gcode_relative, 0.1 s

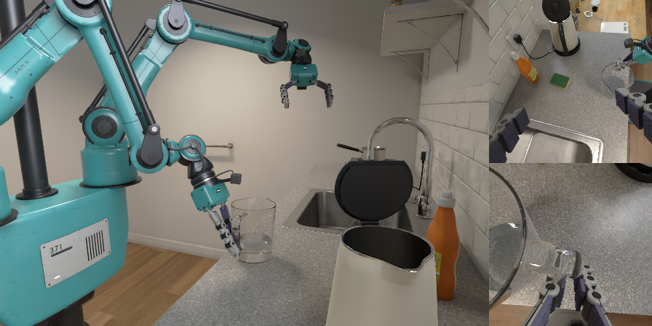R 450 151 76, 47 -4 -88, -9 -100 -1, 9. L 562 454 406, 27 -63 -73, -92 -39 0, 116. Camera 745 -453 398, -39 90 -18, 92 40 -2

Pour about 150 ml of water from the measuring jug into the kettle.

T1 G91 G1 X0.3 Y0.3 Z8.2 A0.0 B0.0 C0.0 S0.0
